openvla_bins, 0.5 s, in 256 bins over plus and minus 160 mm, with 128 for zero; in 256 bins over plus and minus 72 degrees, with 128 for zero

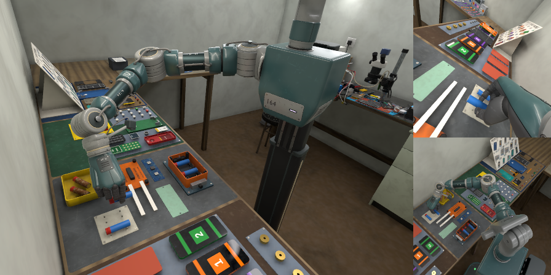R -248 168 695, -4 81 59, 54 51 -67, 6, tips 15 32 124, 15 61 125, 7 45 63, -10 42 57, -22 42 51. Base. Camera 591, 8 -85 -52

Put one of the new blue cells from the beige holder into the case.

190 88 191 125 126 131 0 128 128 128 128 128 128 128 128 128 128 129 127 128 128 128 128 128 128
